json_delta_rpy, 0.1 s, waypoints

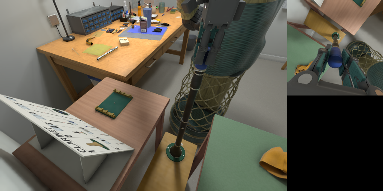R 662 163 1177, 1 0 -100, -82 -57 -1, 31. Base. Camera 1033 312 1369, -47 -54 -69, -73 68 -4

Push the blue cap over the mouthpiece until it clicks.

{"arm": {"position": {"x": 2.8, "y": 0.1, "z": 0.0}, "rotation": {"roll": -0.2, "pitch": 0.5, "yaw": -0.5}, "grip": 0.54}}
